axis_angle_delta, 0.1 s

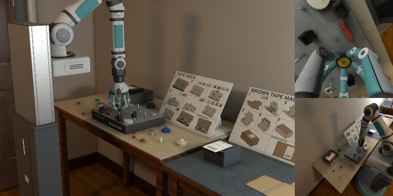R 371 -45 891, 0 0 -100, -2 100 0, 32, tips 0 -24 147, 23 -8 147, 14 19 147, -14 19 146, -23 -7 147. Base. Camera -732 -1683 1484, 60 76 -26, 78 -62 0

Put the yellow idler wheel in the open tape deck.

position: 0.0 0.0 0.0; rotation: 0.83 -0.09 0.55 0.1; gripper: 1.7; thumb: 0.0 0.9 -0.4; index: -1.3 0.4 -0.6; middle: -0.6 -1.1 -0.5; ring: 0.6 -1.1 -0.6; little: 1.3 0.5 -0.7
